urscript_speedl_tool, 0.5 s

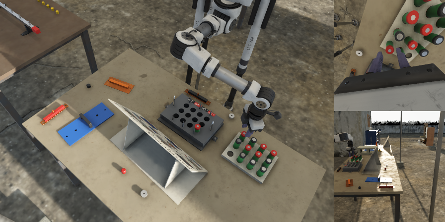R 376 943 586, 0 100 1, 10 1 -100, 38. Base. Camera 1839, 3 81 58, 100 -3 0

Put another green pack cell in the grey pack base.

speedl(in_tool([-0.001, 0.000, 0.018, 0.00, 0.00, 0.00]), a=5)
rq_move(167)
set_base([0.000, 0.000, 0.000])
